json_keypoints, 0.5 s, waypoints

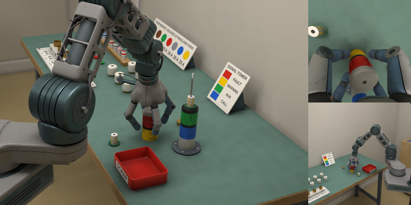R 553 -157 55, 17 1 -98, 72 -68 12, 65, tips 0 -42 157, 41 0 157, 0 42 158, -41 0 158. Base. Camera -675 -787 852, 79 40 -47, 47 -88 5
{"arm": {"points": [532.3, -158.0, 173.3, 522.6, -128.5, 49.9, 583.9, -186.1, 60.5], "thumb": [0.0, -41.9, 157.4], "index": [41.3, 0.0, 157.2], "middle": [0.0, 41.9, 157.5], "ring": [-41.4, 0.0, 157.5]}, "base": [0.0, 0.0, 0.000]}

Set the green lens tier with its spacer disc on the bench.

{"arm": {"points": [525.8, -166.2, 284.8, 516.1, -136.4, 161.3, 577.6, -195.3, 172.1], "thumb": [0.0, -42.5, 157.4], "index": [41.3, 0.0, 157.1], "middle": [0.0, 41.8, 157.6], "ring": [-42.4, 0.0, 157.5]}}
